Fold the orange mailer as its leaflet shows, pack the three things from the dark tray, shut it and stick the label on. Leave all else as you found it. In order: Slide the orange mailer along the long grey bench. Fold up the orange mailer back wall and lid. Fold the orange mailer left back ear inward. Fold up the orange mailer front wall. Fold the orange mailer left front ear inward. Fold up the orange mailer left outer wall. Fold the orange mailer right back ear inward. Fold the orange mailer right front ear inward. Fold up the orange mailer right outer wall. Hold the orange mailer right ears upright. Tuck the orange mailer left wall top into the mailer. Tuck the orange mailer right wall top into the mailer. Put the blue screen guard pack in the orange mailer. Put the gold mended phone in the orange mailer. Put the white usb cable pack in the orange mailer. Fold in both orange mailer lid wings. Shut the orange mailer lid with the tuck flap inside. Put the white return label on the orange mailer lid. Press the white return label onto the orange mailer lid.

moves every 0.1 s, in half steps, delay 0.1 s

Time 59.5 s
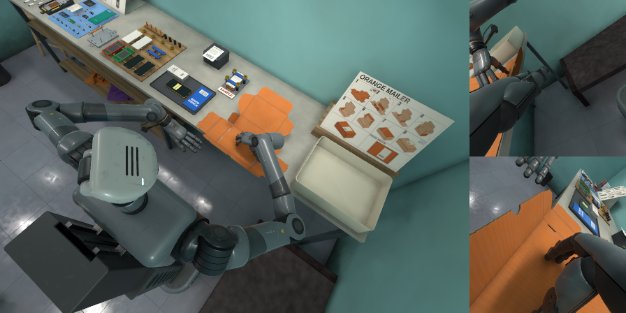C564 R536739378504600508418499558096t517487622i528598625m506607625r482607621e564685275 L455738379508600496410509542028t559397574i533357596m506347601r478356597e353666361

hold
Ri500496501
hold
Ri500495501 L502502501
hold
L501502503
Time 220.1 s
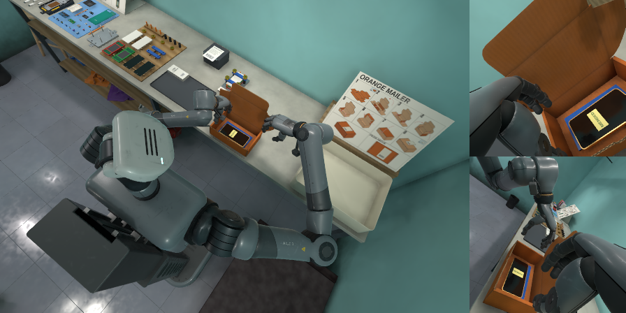C564 R553685368481597517430474566035t517521624i526573625m506573625r485573621e579668260 L500706405500600500445500417069t517496624i527410625m506410624r484410621e407700381

L388496576t500497500m500502500
L399498586t500492500i500504500m500504500
L412498598t500500499i500499500m500501500
L424500611t500503500i500500499
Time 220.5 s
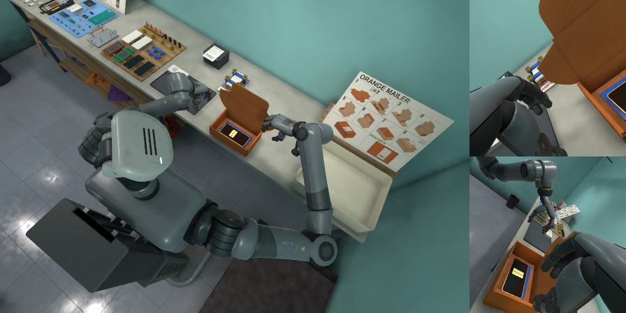C564 R553685368481597517430474566035t517521624i526573625m506573625r485573621e579668260 L474705424500600500444500417060t517489624i527413625m506413624r484412621e384697375

L436500618500500500500i500499500
L443500622
L445500622
L445500622
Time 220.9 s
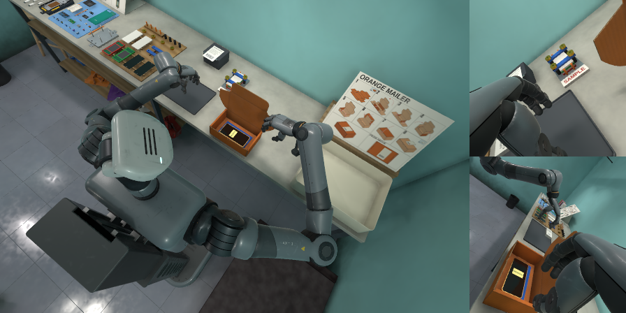C564 R553685368481597517430475566035t517521624i526573625m506573625r485573621e579668260 L460705450500600499444499417065t517494624i527412625m506413624r484412621e383692379

L446502621
L445502622503502499500
L446500625
L449500618
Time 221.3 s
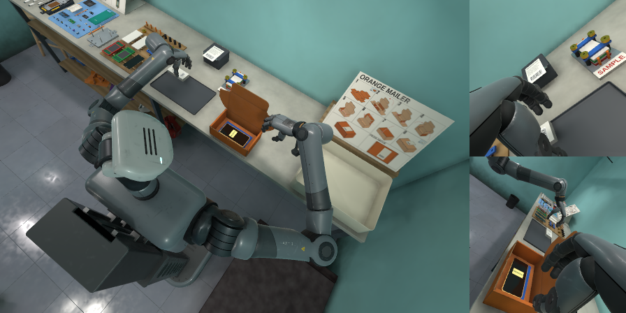C564 R553685368481597517430475566035t517521624i526573625m506573625r485573621e579668260 L449705473500600499443499418065t517494624i527412625m506413624r484412621e386686385

L453500611502500501500
L460508594
L478530552
L496550516
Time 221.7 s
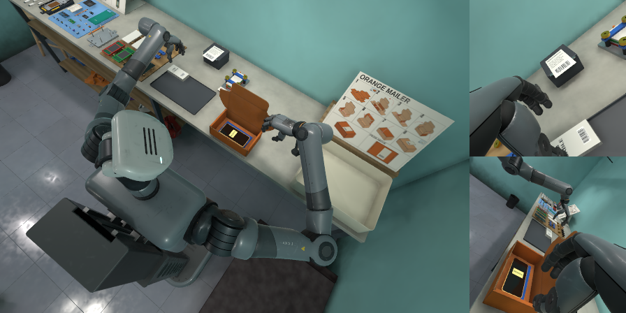C564 R553685368481597517430475566035t517521624i526573625m506573625r485573621e579668260 L438706496501600499443500418065t517494624i527412625m506413624r484412621e399675395

L502558501
L501556498
L501550498
L503540499
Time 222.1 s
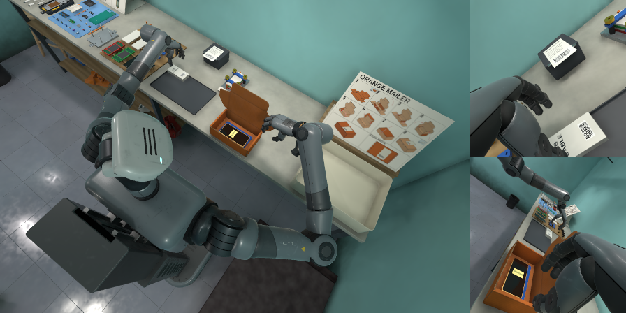C564 R553685368481597517430475566035t517521624i526573625m506573625r485573621e579668260 L437717498501600500443500418065t517494624i527412625m506413624r484412621e401678394

L502520501
L501506498
hold
hold
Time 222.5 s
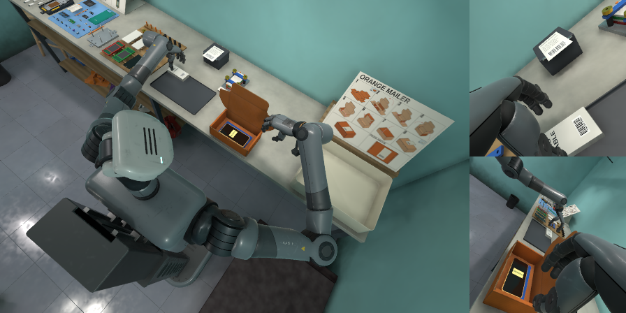C564 R553685368481597517430475566035t517521624i526573625m506573625r485573621e579668260 L438723498500600500443500418065t517494624i527412625m506413624r484412621e402680394

L500514500
L498532499
L498544499
L498542499
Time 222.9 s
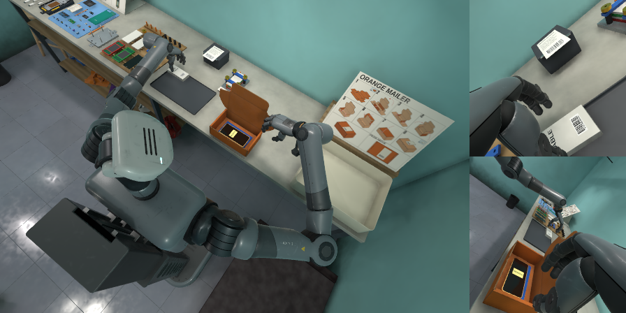C564 R553685368481597517430475566035t517521624i526573625m506573625r485573621e579668260 L438726498500600500443500418065t517494624i527412625m506413624r484412621e403681393

L498532499
L500520500
L500516500
L500514500
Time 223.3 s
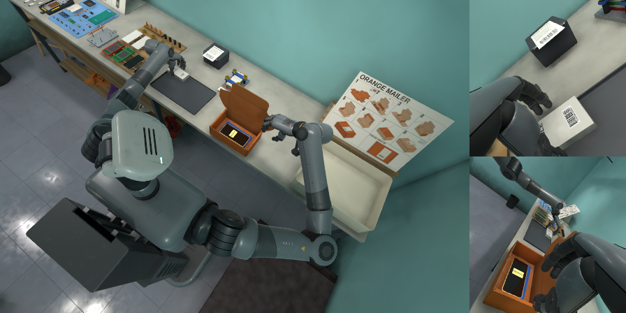C564 R553685368481597517430475566035t517521624i526573625m506573625r485573621e579668260 L437733498500600500443500418065t517494624i527412625m506413624r484412621e404682393

L500514500
L500510500
hold
L500502500
